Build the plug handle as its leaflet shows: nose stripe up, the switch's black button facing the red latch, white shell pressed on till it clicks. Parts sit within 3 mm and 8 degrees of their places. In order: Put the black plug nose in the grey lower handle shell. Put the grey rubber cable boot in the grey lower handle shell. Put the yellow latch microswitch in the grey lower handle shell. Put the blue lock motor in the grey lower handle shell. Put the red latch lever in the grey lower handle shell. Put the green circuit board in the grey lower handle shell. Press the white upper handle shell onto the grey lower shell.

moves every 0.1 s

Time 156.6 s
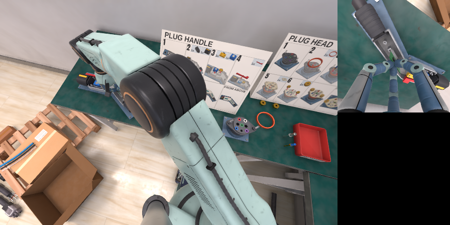C569 R440641334496600505405495531001t500492646i508505647m493503646e501548274

R500503500500500499500
R500501500
hold
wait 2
R501500500
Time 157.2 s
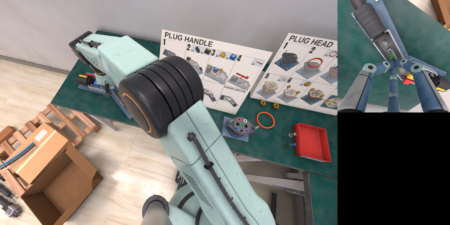C569 R440642334497600505405496531001t500492646i508505647m493503646e500549274

R502500501500501499500
R501500501
hold
hold
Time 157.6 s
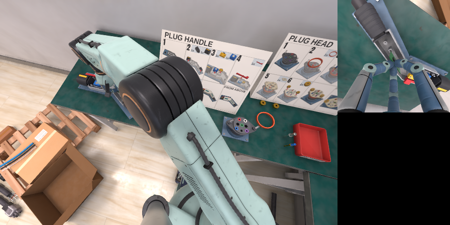C569 R440642334498600505405496532001t500492646i508505647m493503646e500549274

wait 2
R500501500501500501500
hold
R500502500
R500503500
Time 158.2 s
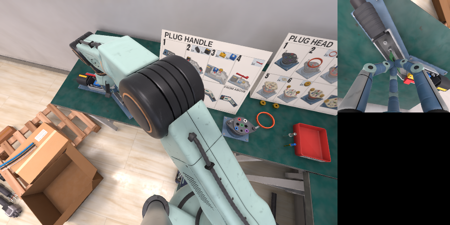C569 R440642334497600506405495532001t500492646i508505647m493503646e500549274

hold
hold
R501501499
R501501499499500499500
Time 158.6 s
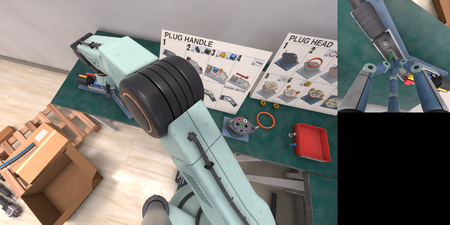C569 R440643334497600506405495532001t500492646i508505647m493503646e500549274

R500501500497500498500
R498502501496500497500
R498503501496500497500
R498503500497499497500t500505498i494495497
